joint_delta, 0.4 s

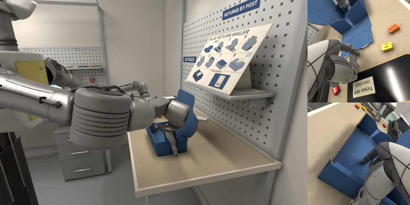R joints 69 48 -77 94 99 -46 -41, 661 -105 17, 10 -3 -99, 0 100 -3, 66, tips 10 -5 134, 16 109 135, 7 47 80, -11 43 71. L joints 31 49 -23 96 82 -74 -47, 640 306 8, 9 0 -100, -27 96 -3, 0, tips 27 -84 103, 31 -119 131, 5 -43 69, -11 -41 63. Torso joints 728. Base. Camera 453 -728 425, 20 94 -28, 98 -21 -2

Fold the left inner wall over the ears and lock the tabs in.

R509482473486472488525486t500500499i502489503m500500500r500500500 L505487491500489506511500t500499499i500500500m500500500r500500500 T499 B500500500
